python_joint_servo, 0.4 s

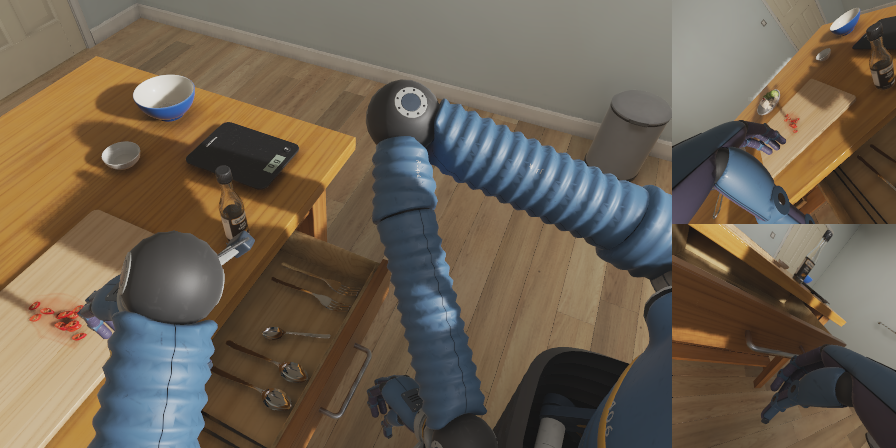R joints 118 -1 -112 133 -104 106 -4, 423 89 22, 21 0 -98, 75 -65 16, 22, tips 14 23 145, 23 60 142, 6 60 142, -10 61 138. L joints 103 51 -63 115 72 -99 57, 689 243 344, 0 0 -100, -100 0 0, 116, tips 15 27 139, 23 -111 142, 6 -111 142, -10 -112 137. Torso joints 223. Camera 341 421 917, 31 -59 -74, -89 -46 -1
right.servo_j([2.054, -0.024, -1.961, 2.324, -1.817, 1.853, -0.072])
right.gripper.move(0.022)
right.move_thumb(0.014, 0.023, 0.145)
right.move_index(0.023, 0.060, 0.142)
right.move_middle(0.006, 0.060, 0.142)
right.move_ring(-0.010, 0.061, 0.138)
left.servo_j([1.803, 0.898, -1.091, 2.004, 1.255, -1.723, 0.996])
left.gripper.move(0.116)
left.move_thumb(0.015, 0.027, 0.139)
left.move_index(0.023, -0.111, 0.142)
left.move_middle(0.006, -0.111, 0.142)
left.move_ring(-0.010, -0.112, 0.137)
torso.move(0.223)

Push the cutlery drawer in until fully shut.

right.servo_j([2.056, -0.022, -1.961, 2.322, -1.817, 1.852, -0.076])
right.move_index(0.023, 0.059, 0.142)
left.servo_j([1.804, 0.897, -1.091, 2.003, 1.255, -1.724, 0.996])
